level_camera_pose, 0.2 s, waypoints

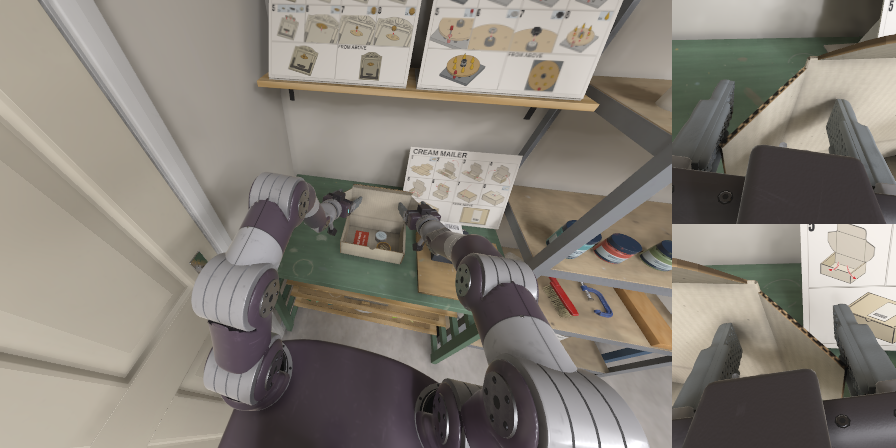R 274 565 583, -6 32 95, 100 0 7, 72. L 51 564 635, 48 33 81, 86 1 -51, 73. Base. Camera 736, 0 75 66, 100 0 0
R568641396494532595600500507072 L513641409548533581586501449073 B500500500

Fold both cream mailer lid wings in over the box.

R567641395502532595600500497069 L513641408540533585590500457070
